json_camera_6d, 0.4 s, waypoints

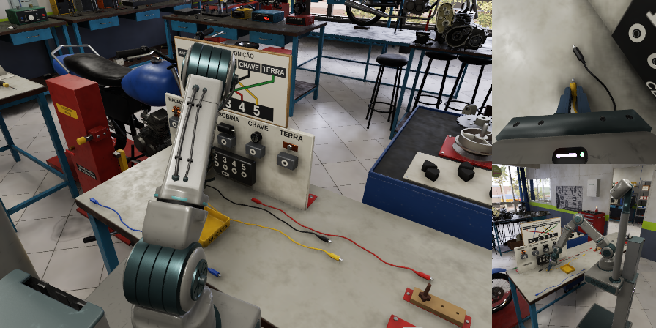R -177 89 1165, -19 54 82, 89 -26 38, 11. Base. Camera 714, -1 -84 -54
{"arm": {"position": [-0.177, 0.089, 1.165], "rotation": [-0.418, -0.802, 0.427, 0.887, -0.260, 0.381], "gripper": 0.011}, "base": [0.000, 0.000, 0.000]}

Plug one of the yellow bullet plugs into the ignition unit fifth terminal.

{"arm": {"position": [-0.158, 0.044, 1.126], "rotation": [-0.250, -0.839, 0.483, 0.962, -0.159, 0.222], "gripper": 0.000}, "base": [0.000, 0.000, 0.000]}
